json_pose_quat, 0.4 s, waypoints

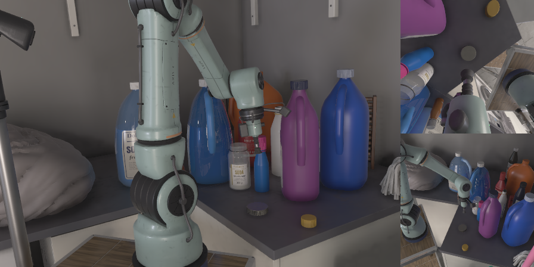R 584 -195 170, -5 -13 -99, -92 -38 9, 40. Camera -470 -450 496, 90 36 -23, 36 -93 -7
{"arm": {"position": [0.584, -0.195, 0.170], "rotation": [0.066, 0.831, -0.553, 0.017], "gripper": 0.040}}

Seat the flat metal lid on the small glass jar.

{"arm": {"position": [0.567, -0.192, 0.077], "rotation": [0.002, 0.784, -0.621, 0.002]}}
